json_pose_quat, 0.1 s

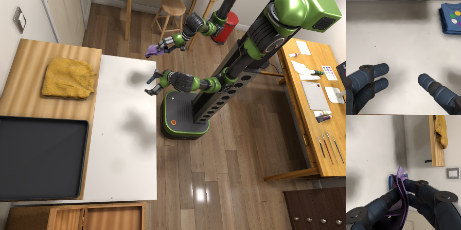R 459 50 1150, 83 29 -47, 49 2 87, 0, tips 0 -9 146, 12 6 147, -12 8 147. L 518 286 1120, 64 2 -77, -5 -100 -7, 40, tips 0 29 145, 12 -28 146, -12 -28 147. Base. Camera 644 849 2041, -24 -40 -89, -97 3 25
{"right": {"position": [0.459, 0.050, 1.150], "rotation": [0.268, 0.545, 0.662, 0.440], "gripper": 0.000, "thumb": [0.000, -0.009, 0.146], "index": [0.012, 0.006, 0.147], "middle": [-0.012, 0.008, 0.147]}, "left": {"position": [0.518, 0.286, 1.120], "rotation": [0.026, -0.940, 0.037, -0.339], "gripper": 0.040, "thumb": [0.000, 0.029, 0.145], "index": [0.012, -0.028, 0.146], "middle": [-0.012, -0.028, 0.147]}, "base": [0.000, 0.000, 0.000]}

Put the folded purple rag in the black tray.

{"right": {"position": [0.459, 0.051, 1.150], "rotation": [0.268, 0.545, 0.662, 0.439], "thumb": [0.000, 0.022, 0.126], "index": [0.012, -0.018, 0.133], "middle": [-0.012, -0.018, 0.133]}, "left": {"middle": [-0.012, -0.028, 0.146]}, "base": [0.002, 0.015, 0.000]}
